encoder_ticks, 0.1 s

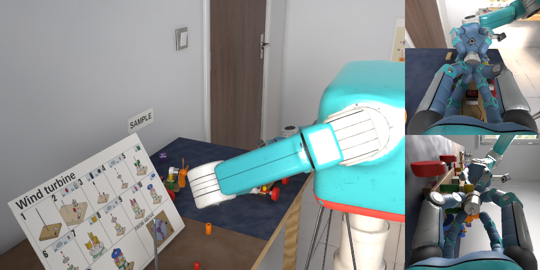R joints 3 48 -25 103 139 -63 -55, 322 -180 83, 1 100 2, 71 -2 71, 33, tips 0 -22 123, 24 0 123, 0 24 123, -22 0 123. L joints 63 26 -96 100 -110 -15 -55, 323 -132 85, -2 -99 -12, -71 -7 70, 3, tips 0 9 122, 8 0 122, 0 -7 123, -7 0 123. Torso joints 424. Base. Camera -31 1108 689, 41 -84 -37, -90 -43 -1
2080,2593,1759,3215,3632,1336,1418,33,0,-22,123,24,0,123,0,24,123,-22,0,123,2770,2349,959,3182,797,1877,1425,3,0,9,122,8,0,122,0,-7,123,-7,0,123,424,0,0,2048

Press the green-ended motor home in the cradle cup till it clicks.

2077,2598,1767,3210,3637,1326,1416,39,0,-26,123,27,0,123,0,27,123,-26,0,123,2770,2349,959,3182,797,1877,1425,1,0,8,121,6,0,121,0,-3,120,-1,0,121,424,0,0,2048
